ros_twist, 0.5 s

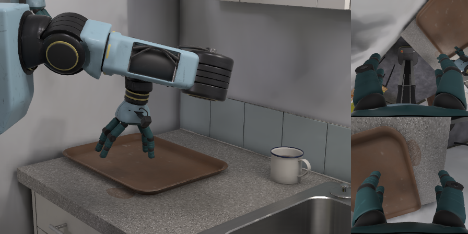R 387 -292 102, 4 21 -98, -52 84 16, 112, tips 19 -66 131, 19 66 131, -19 66 131, -19 -66 131. L 474 -31 367, 0 0 -100, 0 -100 0, 112, tips 19 66 131, 19 -66 131, -19 -66 131, -19 66 131. Camera -991 -522 568, 96 7 -26, 8 -100 1

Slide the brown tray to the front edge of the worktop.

right_twist: {linear: {x: 0.018, y: 0.100, z: -0.080}, angular: {x: -0.32, y: 0.04, z: 0.36}}
right_gripper: {position: 0.112}
right_thumb: {thumb_x: 0.000, thumb_y: 0.000, thumb_z: 0.000}
right_index: {index_x: 0.000, index_y: 0.000, index_z: 0.000}
right_middle: {middle_x: 0.000, middle_y: 0.000, middle_z: 0.000}
right_ring: {ring_x: 0.000, ring_y: 0.000, ring_z: 0.000}
left_twist: {linear: {x: 0.000, y: 0.001, z: 0.000}, angular: {x: 0.00, y: 0.00, z: 0.00}}
left_gripper: {position: 0.112}
left_thumb: {thumb_x: 0.000, thumb_y: 0.000, thumb_z: 0.000}
left_index: {index_x: 0.000, index_y: 0.000, index_z: 0.000}
left_middle: {middle_x: 0.000, middle_y: 0.000, middle_z: 0.000}
left_ring: {ring_x: 0.000, ring_y: 0.000, ring_z: 0.000}
